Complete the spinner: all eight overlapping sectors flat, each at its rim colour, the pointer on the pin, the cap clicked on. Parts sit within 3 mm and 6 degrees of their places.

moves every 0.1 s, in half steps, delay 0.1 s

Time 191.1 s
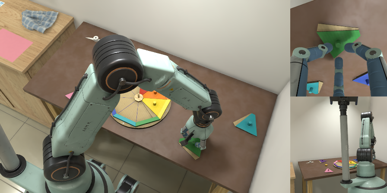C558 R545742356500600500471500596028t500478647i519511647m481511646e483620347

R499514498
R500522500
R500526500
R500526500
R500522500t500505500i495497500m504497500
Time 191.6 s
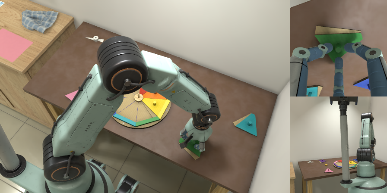C558 R545748355500600500471500596028t500478647i519511647m481511646e486622348

R500516500
R500510500t500505500
Rt500505500i495497500m504497500
Rt500505500i495497500m504498500
Rt500505500i495497500m504498500
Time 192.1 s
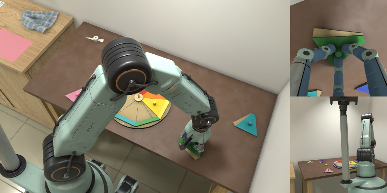C558 R545750355500600500471500596015t500485647i513508647m486508647e487623349

Rt500505500i495497500m505498500
Rt500501500i498499499m501500500
Rt500503498i494496496m505497497
Rt500506496i490494493m509495494
Rt500508496i489494494m510494494
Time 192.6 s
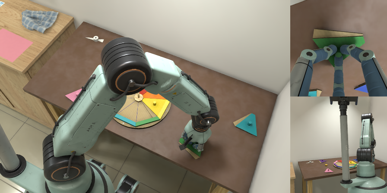C558 R545750355500600500471500596009t500488647i510505647m488506646e487623349

hold
hold
R500494500
R500486500
R498464501500502500500
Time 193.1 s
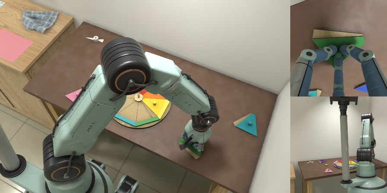C558 R545749355500600500471500596008t500488646i509505647m489506646e487623349

R491446505500506500500
R473436518500516500500
R453440534503526501500
R433456549505538502500
R418476557506546504500
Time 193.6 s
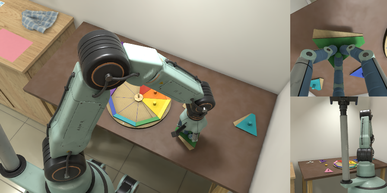C558 R538735361500600502486499599008t500488646i509505647m489506646e475616347

R413490561504548505500
R413498561505550507500
R415500560506548506500
R413500561506550506500
R413500561506550506500
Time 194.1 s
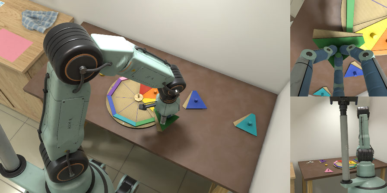C558 R512733379498600507536494593008t500488646i509506647m489506646e458610347

R418504557505546507500
R433518549505538507500
R453532534505526507500
R474542518501514504500
R490542508501506502500
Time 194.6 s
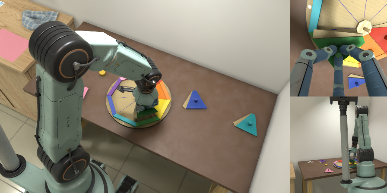C558 R497739390496599510562494578008t500488646i509506647m489506646e456610349

R497530503
R500516500
hold
hold
hold
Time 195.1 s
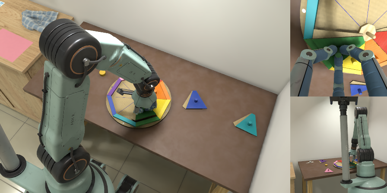C558 R496743391496599510563494578008t500488646i509506647m489506646e458611352

R502502499502500499500
R501506497504498501500
R499510498
R500512500
R502510499
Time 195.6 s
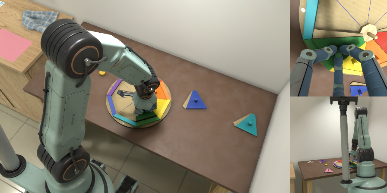C558 R496745390496599512562493578008t500488646i509506647m489506646e459612352

R501508497
R501504497497500499500
R501504497495500498500
R500506500490500497500
R501506504486500496500
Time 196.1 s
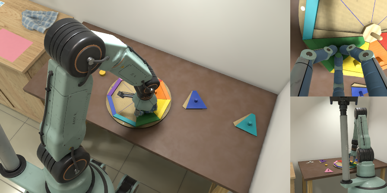C558 R497747390497600508562495578008t500488646i509506647m489506646e461613354

R499506504486500496500
R499504504488500496500
R499502503
Rt500505497i494496496m505496497
hold
